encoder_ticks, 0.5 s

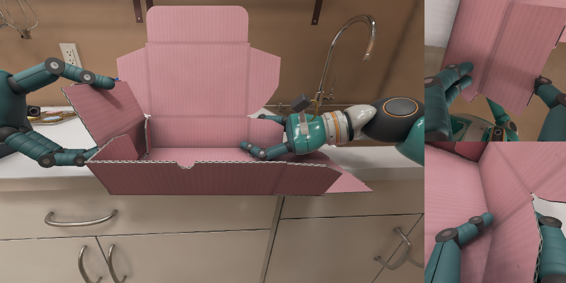R joints 28 35 -13 100 -93 52 -167, 521 -96 932, 42 85 -32, 85 -24 47, 13, tips 0 -11 143, 12 23 147, -12 16 145. L joints 38 79 -44 113 -25 34 -72, 424 150 1007, 23 -94 -27, 30 -19 94, 81, tips 0 58 144, 12 -39 147, -12 -42 147. Torso joints 482. Base. Head -3 24. Camera 199 -4 1072, 92 -4 -40, -5 -100 0
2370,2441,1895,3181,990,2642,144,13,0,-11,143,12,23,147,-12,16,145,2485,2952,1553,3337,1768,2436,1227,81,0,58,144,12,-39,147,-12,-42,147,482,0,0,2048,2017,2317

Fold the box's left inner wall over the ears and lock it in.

2362,2431,1900,3170,1002,2634,90,0,0,-9,143,12,11,144,-12,14,145,2551,2972,1476,3351,1801,2530,1426,66,0,37,146,12,-45,146,-12,-45,146,480,0,0,2048,2018,2317
